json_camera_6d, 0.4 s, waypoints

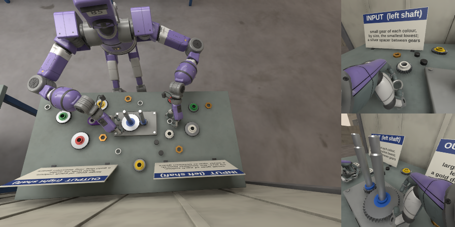R -276 64 906, 39 12 91, 43 85 -30, 29, tips 16 17 107, 16 77 108, 6 43 74, -10 40 66. L -8 54 987, -46 55 70, -54 -80 27, 15, tips 18 -25 107, 18 -67 108, 7 -44 65, -10 -41 58. Base. Camera 944, 6 -35 -93
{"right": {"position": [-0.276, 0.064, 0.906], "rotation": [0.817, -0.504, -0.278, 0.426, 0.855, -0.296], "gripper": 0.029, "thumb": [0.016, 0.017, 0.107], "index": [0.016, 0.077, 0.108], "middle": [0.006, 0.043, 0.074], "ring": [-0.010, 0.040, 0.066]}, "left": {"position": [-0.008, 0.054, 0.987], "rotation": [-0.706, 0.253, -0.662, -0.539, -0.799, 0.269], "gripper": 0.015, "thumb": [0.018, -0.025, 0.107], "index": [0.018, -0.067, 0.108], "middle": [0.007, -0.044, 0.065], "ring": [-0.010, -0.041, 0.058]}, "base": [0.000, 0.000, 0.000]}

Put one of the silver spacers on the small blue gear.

{"right": {"position": [-0.276, 0.063, 0.905], "rotation": [0.817, -0.505, -0.278, 0.427, 0.854, -0.297], "gripper": 0.028, "thumb": [0.017, 0.016, 0.107], "index": [0.017, 0.077, 0.108], "middle": [0.006, 0.044, 0.074], "ring": [-0.010, 0.040, 0.066]}, "left": {"position": [-0.014, 0.033, 0.930], "rotation": [-0.707, 0.249, -0.661, -0.532, -0.804, 0.266], "gripper": 0.002, "thumb": [0.016, -0.028, 0.105], "index": [0.018, -0.061, 0.106], "middle": [0.007, -0.045, 0.063], "ring": [-0.010, -0.043, 0.055]}, "base": [0.000, 0.000, 0.000]}
